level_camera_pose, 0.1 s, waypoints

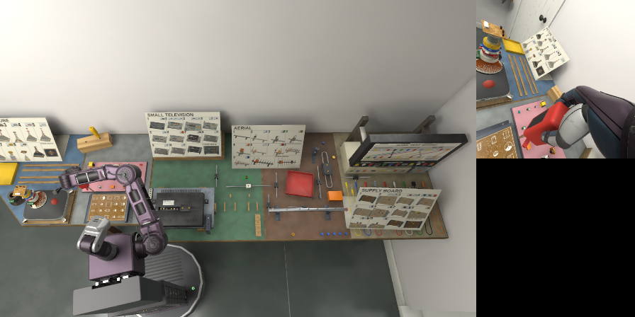R -779 1388 550, 0 100 0, -56 0 83, 36, tips 12 15 105, 18 63 105, 4 63 105, -11 63 102, -24 59 92. Base. Camera 2472, 1 90 43, 100 -1 0
R305847388500600500444500583036t500500500i500500500m500500500r500500500l500500500 B500500500

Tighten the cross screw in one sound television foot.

R305847387500600500444500583021t501535488i499480495m500489497r501495500 B432438467
